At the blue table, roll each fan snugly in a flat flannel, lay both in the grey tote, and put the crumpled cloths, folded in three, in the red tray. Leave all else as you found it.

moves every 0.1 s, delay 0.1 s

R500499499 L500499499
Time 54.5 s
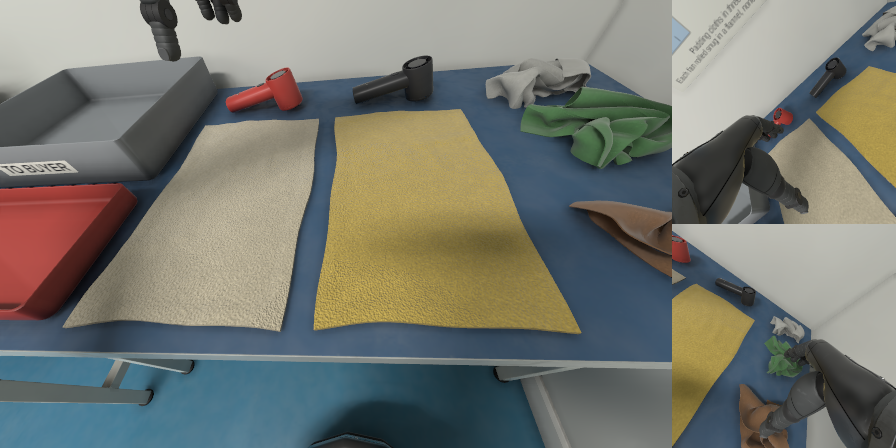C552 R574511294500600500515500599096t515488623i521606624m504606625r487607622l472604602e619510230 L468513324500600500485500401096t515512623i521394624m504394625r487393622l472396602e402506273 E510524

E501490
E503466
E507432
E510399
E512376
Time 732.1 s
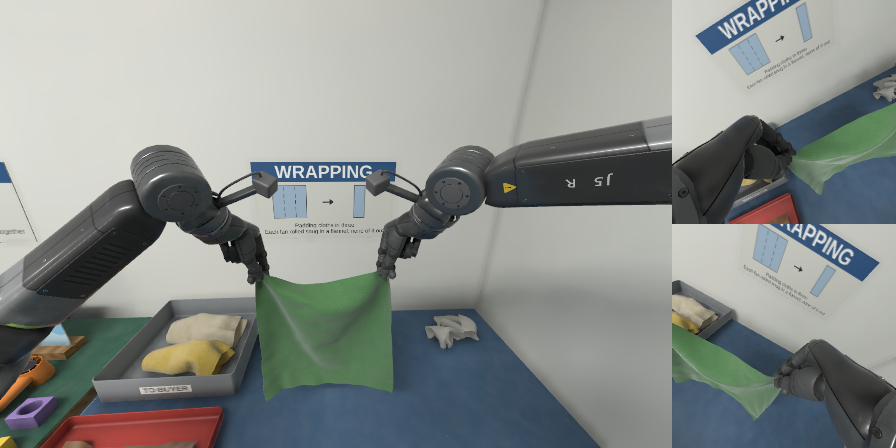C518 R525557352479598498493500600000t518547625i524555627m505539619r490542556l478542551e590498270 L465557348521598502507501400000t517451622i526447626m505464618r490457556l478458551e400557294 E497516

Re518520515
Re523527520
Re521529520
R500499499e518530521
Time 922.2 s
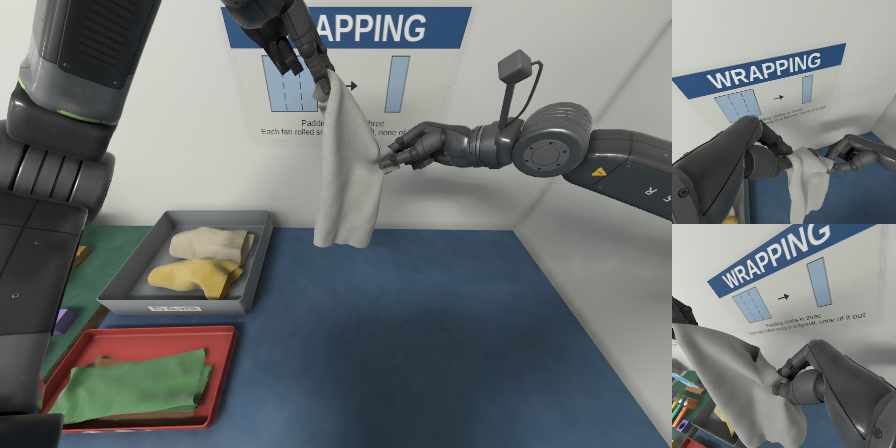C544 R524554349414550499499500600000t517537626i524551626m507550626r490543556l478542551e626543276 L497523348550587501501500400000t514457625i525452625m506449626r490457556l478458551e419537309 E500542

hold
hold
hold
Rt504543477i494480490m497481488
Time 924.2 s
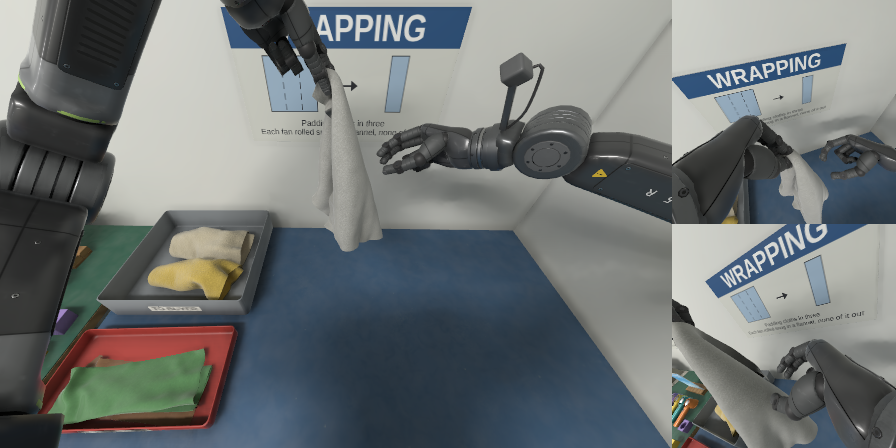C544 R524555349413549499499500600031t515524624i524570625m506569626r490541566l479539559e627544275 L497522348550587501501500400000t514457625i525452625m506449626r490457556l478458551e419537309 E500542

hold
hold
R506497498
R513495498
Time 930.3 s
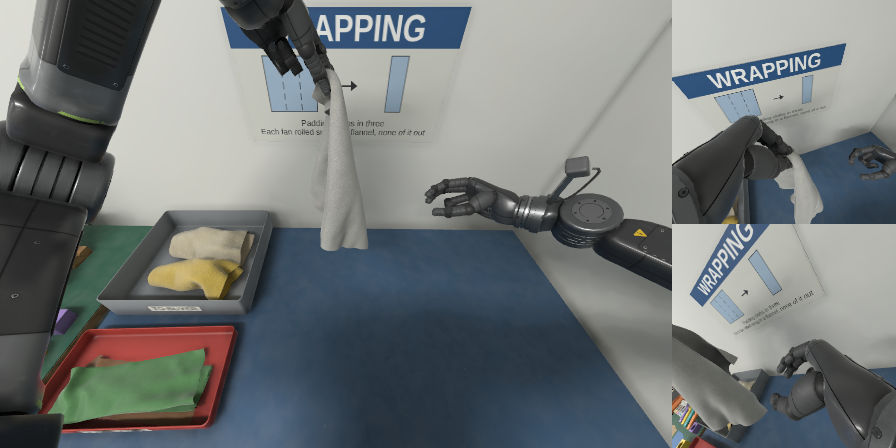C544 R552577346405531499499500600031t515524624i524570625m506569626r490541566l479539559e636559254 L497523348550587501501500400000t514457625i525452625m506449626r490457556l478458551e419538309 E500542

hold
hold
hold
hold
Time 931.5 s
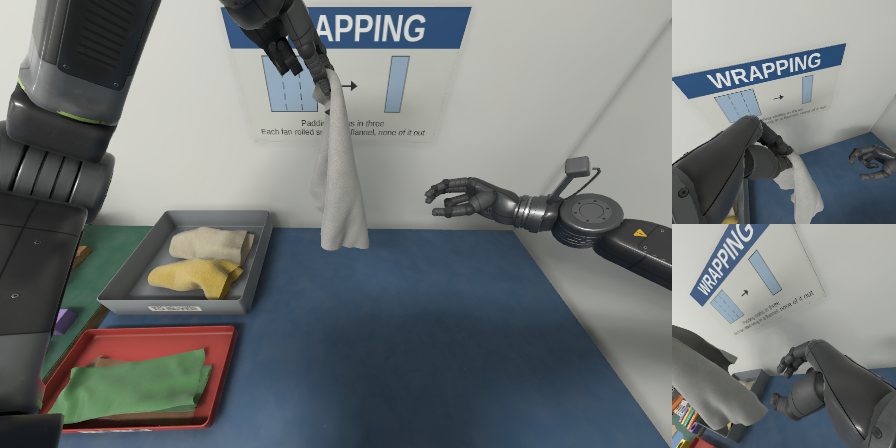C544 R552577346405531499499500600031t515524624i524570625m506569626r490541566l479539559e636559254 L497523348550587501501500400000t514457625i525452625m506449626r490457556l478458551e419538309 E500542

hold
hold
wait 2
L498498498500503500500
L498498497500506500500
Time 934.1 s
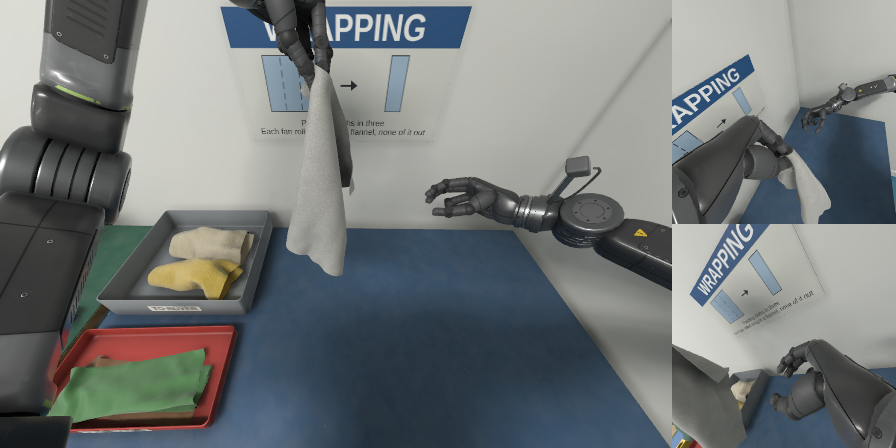C544 R552576346405531499499500600031t515524624i524570625m506569626r490541566l479539559e636559254 L495520339529591470425502434000t513457625i525452625m506449626r490457556l478458551e423539311 E500542

L498497494501514501500e503489499
L498497494502514501500e502491498
Re500497501 L498498494501514501500e504490499
L498498494501514501500e503490498
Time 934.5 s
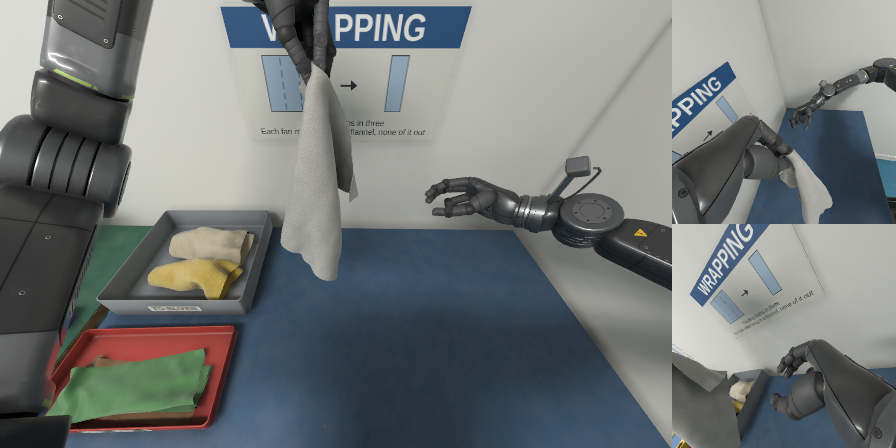C544 R552576346405531499499500600031t515524624i524570625m506569626r490541566l479539559e636559254 L494519337522592466414502449000t514457625i525452625m506449626r490457556l478458551e425536310 E500542

L498497494501514501500e504489498
L498498494501514501500e506490499
L499497495501511501500e506490499
L499498496501508501500e503492498
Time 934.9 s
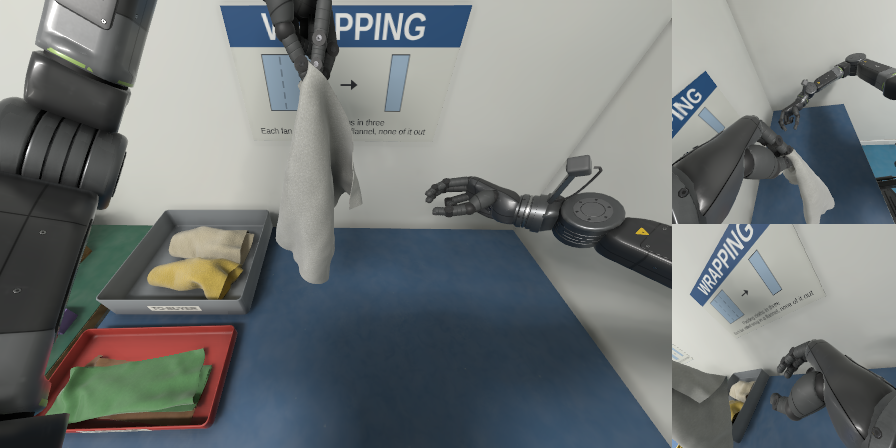C544 R552576346405531499499500600031t515524624i524570625m506569626r490541566l479539559e636558254 L493519335514592464406501466000t514456625i525452625m506449626r490457556l478458551e426532310 E500542

hold
L498499498500502500500
hold
hold
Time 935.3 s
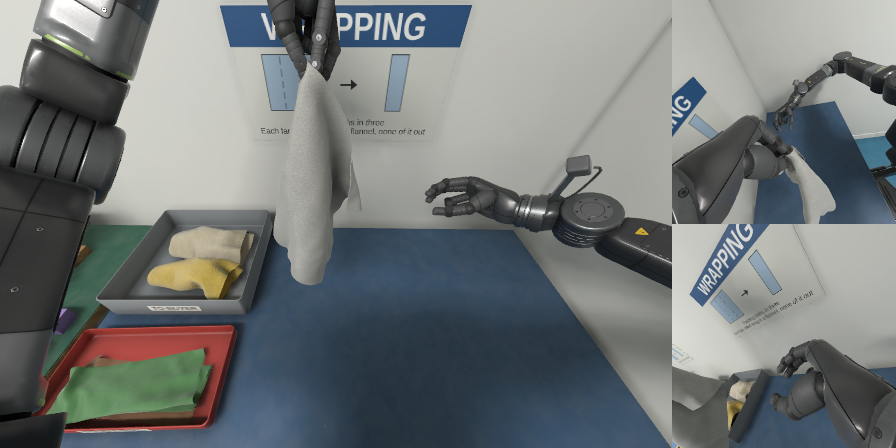C544 R552576346405531499499500600031t515524624i524570625m506569626r490541566l479539559e636558254 L493518334510593464404500473000t513456625i525452625m506449626r490457556l478458551e427530309 E500542

hold
hold
hold
L498499498
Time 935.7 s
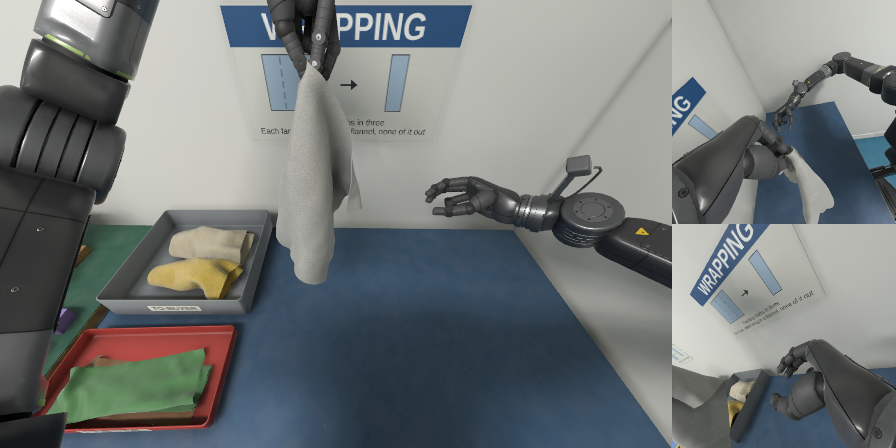C544 R552576346405531499499500600031t515524624i524570625m506569626r490541566l479539559e636558254 L493518334510593464404500473000t513456625i525452625m506449626r490457556l478458551e427530309 E500542

hold
hold
hold
hold
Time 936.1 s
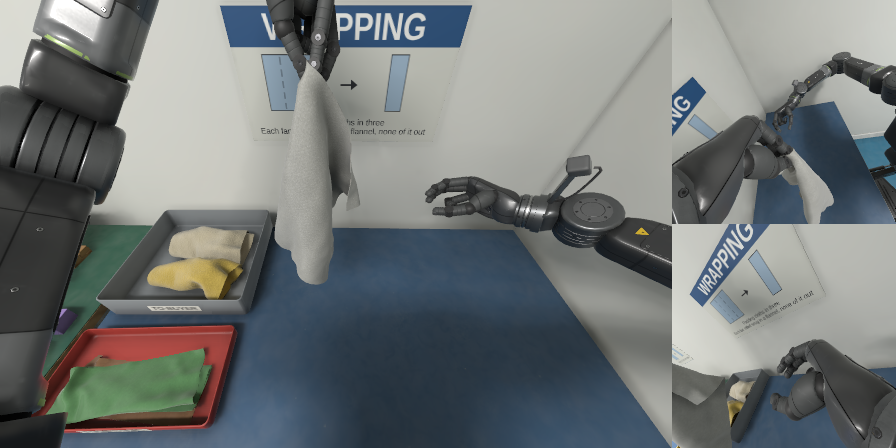C544 R552576346405531499499500600031t515524624i524570625m506569626r490541566l479539559e636558254 L493518334510593464404500473000t513456625i525452625m506449626r490457556l478458551e427530309 E500542

hold
hold
hold
hold
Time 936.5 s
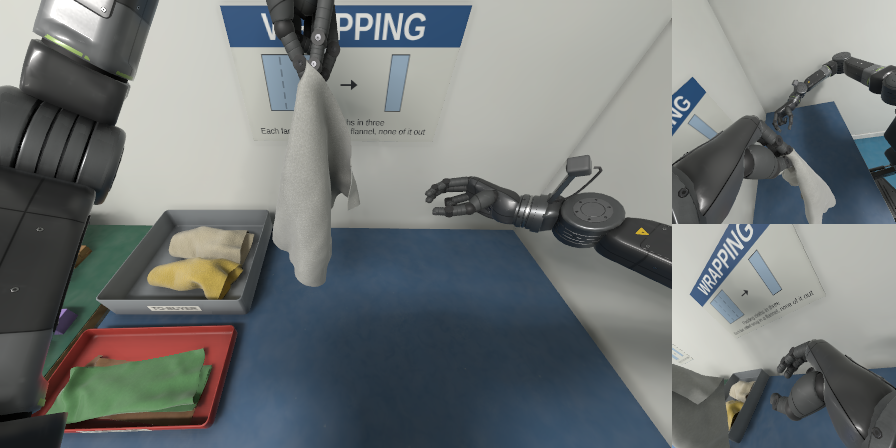C544 R552576346405531499499500600031t515524624i524570625m506569626r490541566l479539559e636558254 L493518334510593464404500473000t513456625i525452625m506449626r490457556l478458551e427530309 E500542

hold
hold
hold
hold
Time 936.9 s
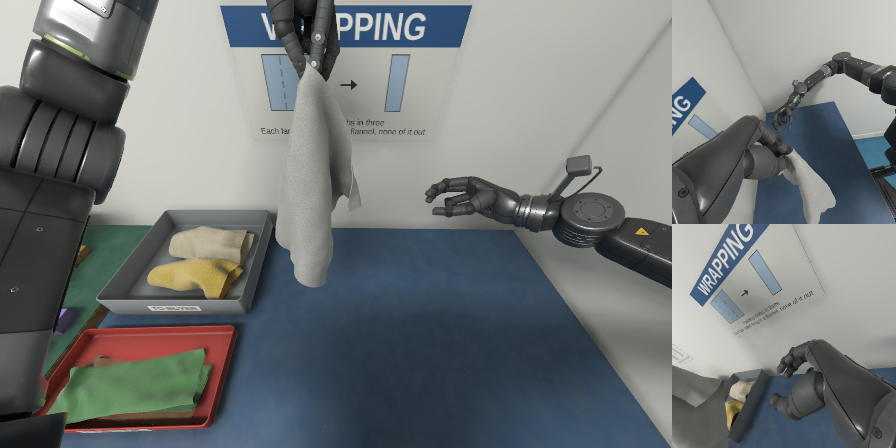C544 R552576346405531499499500600031t515524624i524570625m506569626r490541566l479539559e636558254 L493518334510593464404500473000t513456625i525452625m506449626r490457556l478458551e427530309 E500542

hold
hold
hold
hold
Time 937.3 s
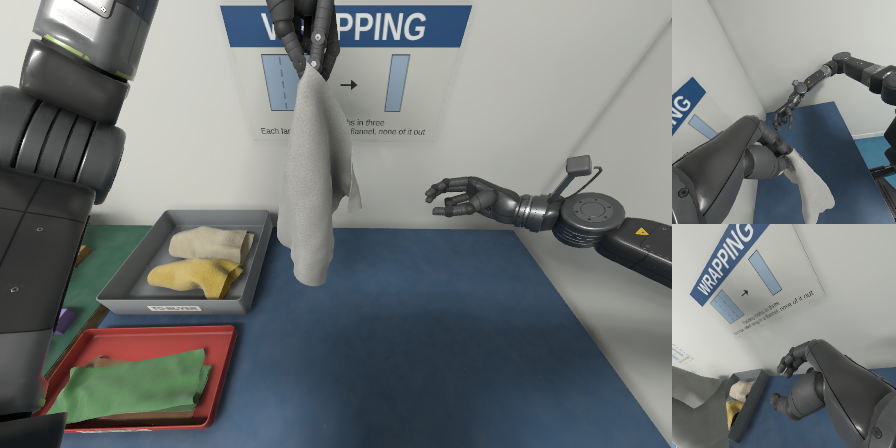C544 R552576346405531499499500600031t515524624i524570625m506569626r490541566l479539559e636558254 L493518334510593464404500473000t513456625i525452625m506449626r490457556l478458551e427530309 E500542

hold
hold
hold
hold
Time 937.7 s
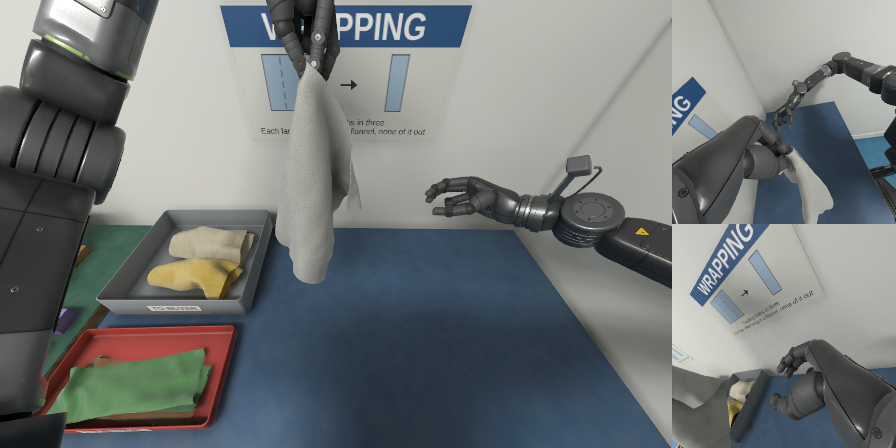C544 R552576346405531499499500600031t515524624i524570625m506569626r490541566l479539559e636558254 L493518334510593464404500473000t513456625i525452625m506449626r490457556l478458551e427530309 E500542

hold
hold
hold
hold
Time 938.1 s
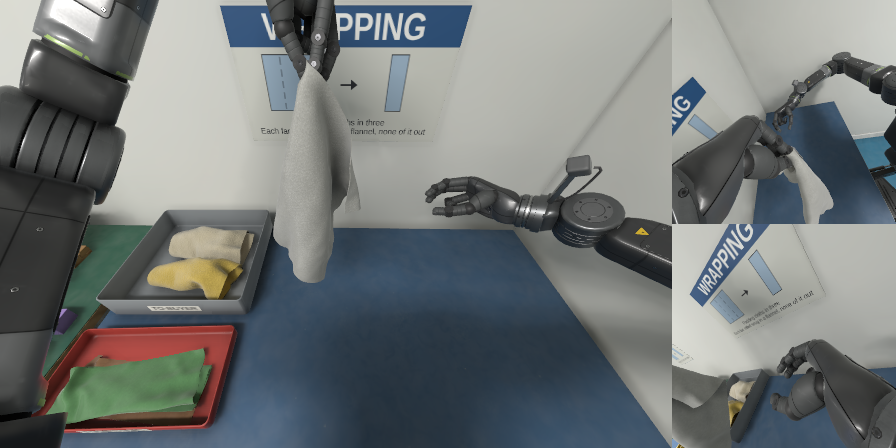C544 R552576346405531499499500600031t515524624i524570625m506569626r490541566l479539559e636558254 L493518334510593464404500473000t513456625i525452625m506449626r490457556l478458551e427530309 E500542

hold
hold
hold
hold
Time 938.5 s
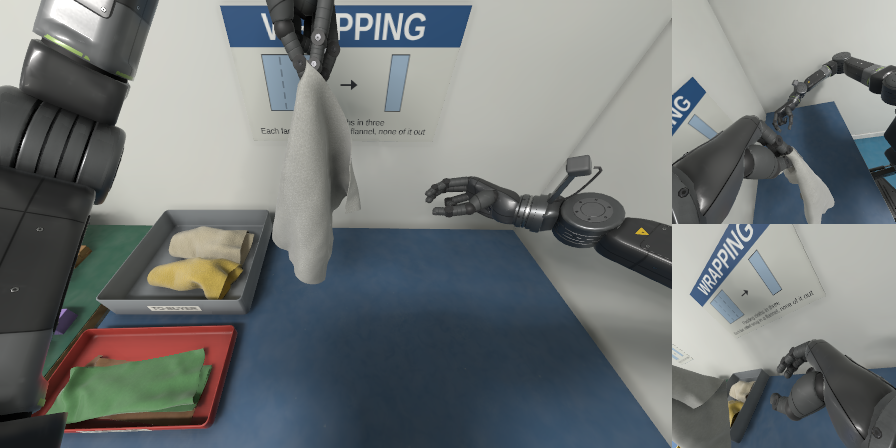C544 R552576346405531499499500600031t515524624i524570625m506569626r490541566l479539559e636558254 L493518334510593464404500473000t513456625i525452625m506449626r490457556l478458551e427530309 E500542

hold
hold
hold
hold
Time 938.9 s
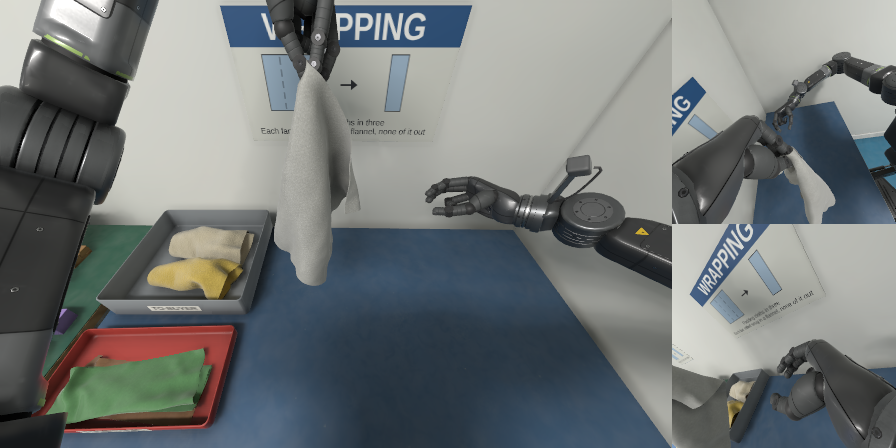C544 R552576346405531499499500600031t515524624i524570625m506569626r490541566l479539559e636558254 L493518334510593464404500473000t513456625i525452625m506449626r490457556l478458551e427530309 E500542

hold
R496498498500502501500t500495500i500505500m500505499 L498500501500498500500
R494497497501505501500t500493500i500507500m500507499 L498501503500496500500
R491497495501508502500m500506500 L498502507500493500500
R489496494501510503500 L499503508500491500500
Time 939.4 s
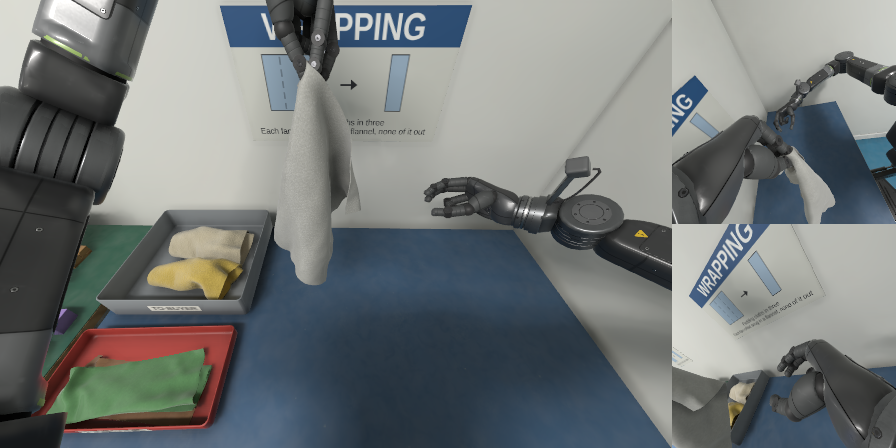C544 R551576345405531502502500600038t515520624i524574625m506573625r490541566l479539559e636558253 L493518335511593464404500471000t514456625i525452625m506449626r490457556l478458551e426530309 E500542

R489497495500509503500 L499503508500492500500
R492496497501507502500 L499502505501494500500
R493496496501504502500e500483503 L499501503501496500500
R490495495501502503500 L499500503500496500500
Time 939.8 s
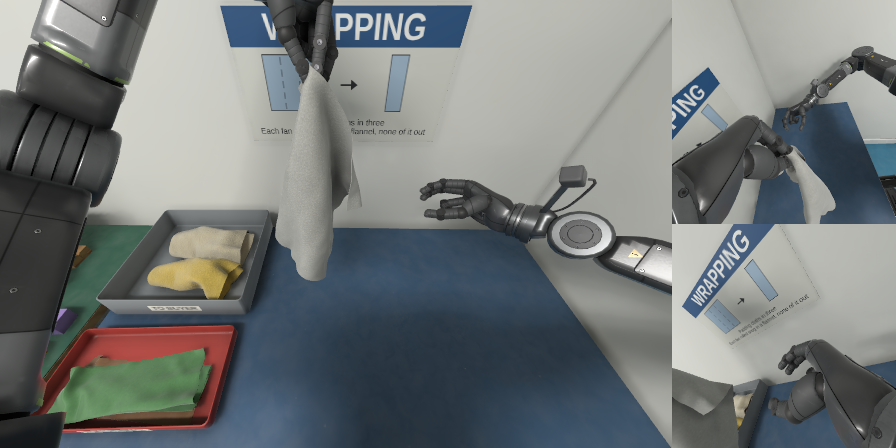C544 R548575345405527513513499599044t515517624i524577625m506576625r490541566l479539559e637554252 L493520338514593465408500461000t514456625i525452625m506449626r490457556l478458551e425531309 E500542

R491496495500503502500 L499500503500496499500
R494498496500506501500 L499501504500495499500
R495496496501509501500e496471504 L499502506500493500500
R493497496501511502500e496481506 L498502508500491500500
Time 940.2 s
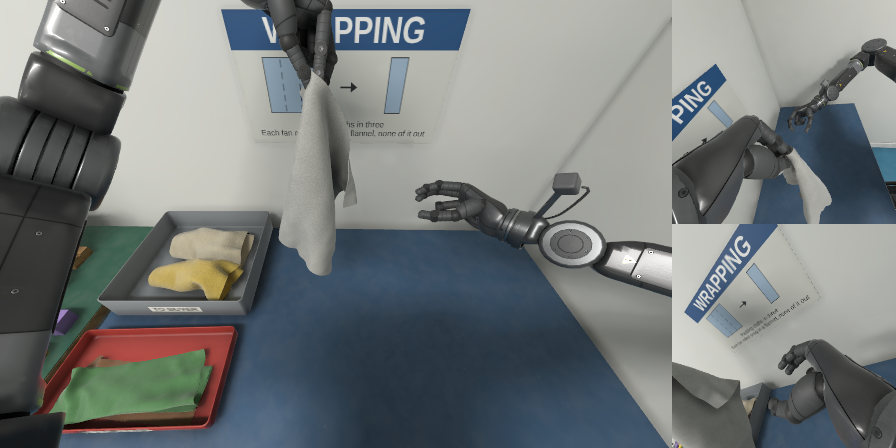C543 R545575344404524517517499598044t515517624i524577625m506576625r490541566l479539559e636547255 L494521340517593466410500456000t514456625i525452625m506449626r490457556l478458551e424532309 E500542

R489498494500512503500e495489509 L499503509500490500500
R487495494501512503500e494488513 L499502509501490500500
R486497493501512503500e493492516 L499505510501489500500
R486495494501512503500e492496519 L499503510500489500500
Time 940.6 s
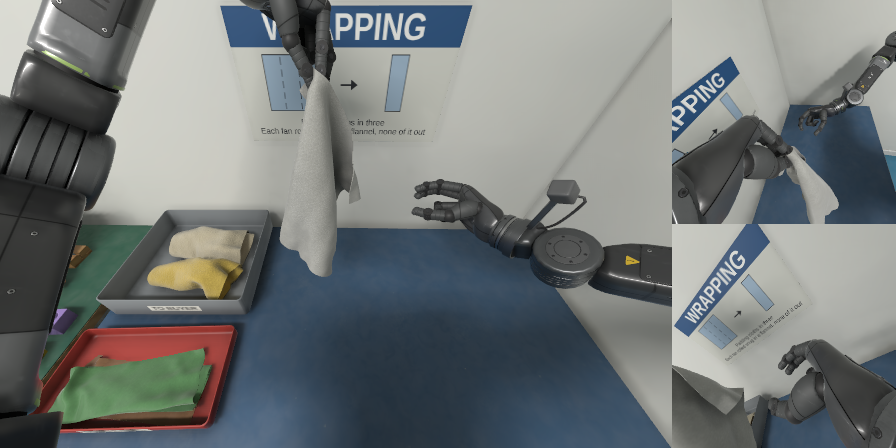C544 R542573342408521532533499595044t515517624i524577625m506576625r490541566l479539559e634539257 L494522344520593468416500445000t514456625i525452625m506449626r490457556l478458551e423532309 E500542

R485496493500512504500e491499522 L499504511500488500500
R486495493501512504500 L499503510500489500500
R488496494501510503500 L499503508501491500500
R491496496501507502500 L499502505501493500500
